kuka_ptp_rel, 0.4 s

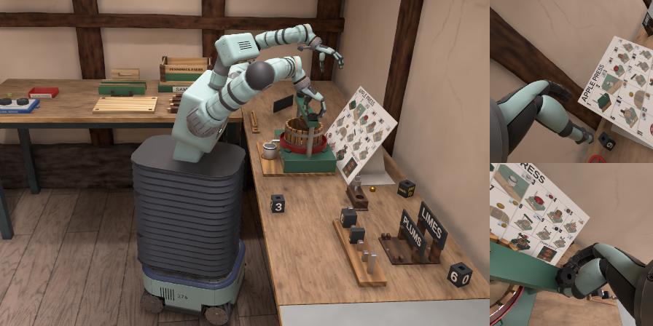R joints 149 53 -97 112 122 -95 124, 497 -34 1037, 0 0 -100, 99 -14 0, 28, tips 11 16 104, 20 56 105, 4 58 106. L joints 62 114 -19 108 122 -60 32, 538 360 1111, 33 -9 -94, -91 24 -34, 71, tips 13 3 105, 18 -81 105, 3 -81 105. Torso joints 124. Base. Camera 561 -1702 1689, -17 87 -47, 98 21 3

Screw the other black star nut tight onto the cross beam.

R: PTP_REL {A1 0.23, A2 0.00, A3 0.04, A4 -0.10, A5 0.30, A6 -0.14, A7 -0.07}
R: GRIP(32.6)
R: SET_thumb({thumb_x -5.4, thumb_y -27.6, thumb_z 7.1})
R: SET_index({index_x 2.3, index_y 16.3, index_z 5.2})
R: SET_middle({middle_x -0.2, middle_y 13.5, middle_z 4.2})
L: PTP_REL {A1 0.00, A2 0.15, A3 -0.10, A4 0.02, A5 0.10, A6 0.16, A7 -0.13}
L: GRIP(71.6)
